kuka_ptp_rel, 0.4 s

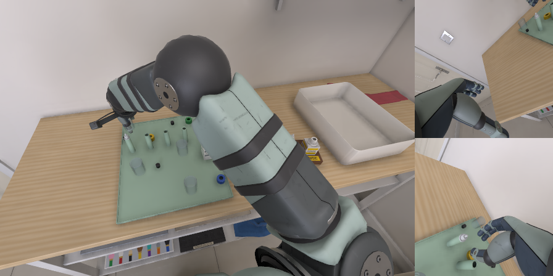R joints 133 -13 12 79 12 -17 12, 642 -68 141, 0 0 -100, 100 -3 0, 25, tips 12 21 104, 20 58 105, 6 58 105, -8 34 55. L joints 158 -8 -42 124 -39 -5 -15, 457 327 203, 0 0 -100, -100 0 0, 81, tips 13 10 103, 18 -89 104, 3 -89 105, -11 -90 102. Torso joints 667. Base. Head -33 48. Camera 121 -41 598, 55 -36 -75, -54 -84 0

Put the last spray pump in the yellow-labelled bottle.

R: PTP_REL {A1 -3.89, A2 -1.16, A3 0.32, A4 -5.13, A5 0.41, A6 -1.44, A7 -1.22}
R: GRIP(25.0)
L: PTP_REL {A1 -0.20, A2 0.10, A3 0.03, A4 0.19, A5 0.03, A6 0.38, A7 -0.19}
SET_torso({t1 2.0})
